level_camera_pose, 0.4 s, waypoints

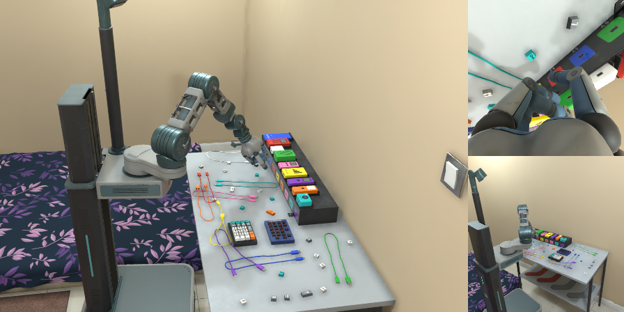R 154 1048 1939, 53 84 10, 83 -54 16, 0, tips 0 21 128, 20 0 157, 0 -19 96, -20 0 158. Base. Camera 1115, 1 46 89, 100 -2 0
R539762735553584510583446516000t500500500i500500500m500500500r500500500 B500500500

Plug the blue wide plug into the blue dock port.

R544763694552585511583447518000t500506493m500495502r499500501
